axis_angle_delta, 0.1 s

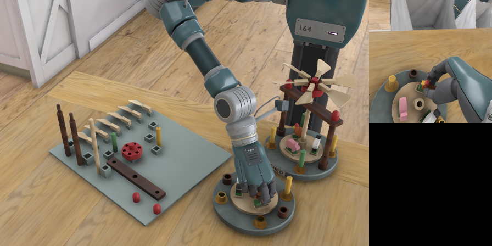R 570 10 81, -15 9 -98, 78 63 -6, 8, tips 15 35 124, 24 58 126, 7 60 125, -10 42 56, -22 42 51. Base. Camera 1322 144 869, -72 -32 -62, -40 92 0

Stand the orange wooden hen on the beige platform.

position: -0.1 0.0 -0.1; rotation: 0.41 -0.77 -0.49 0.6; gripper: 0.0; thumb: 0.2 1.4 -0.5; index: -0.2 -0.8 -0.3; middle: -0.1 -0.7 -0.3; ring: 0.0 0.0 0.0; little: 0.1 -0.1 0.0
base: 0.0 0.0 0.0
